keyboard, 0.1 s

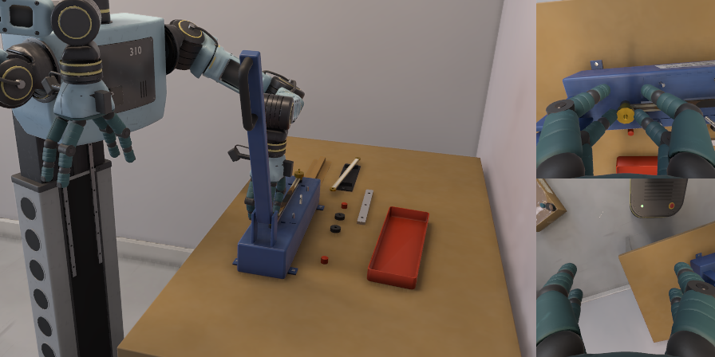R -270 336 854, 0 100 0, 57 0 82, 112, tips 19 -66 131, 19 66 131, -19 66 131, -19 -66 131. L 9 536 1117, -6 100 2, 34 0 94, 35, tips 19 26 131, 19 -26 131, -19 -17 132, -19 18 133. Base. Camera 640, 1 38 92, 100 -3 0

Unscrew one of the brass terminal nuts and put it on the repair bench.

L> r1 w1 x1
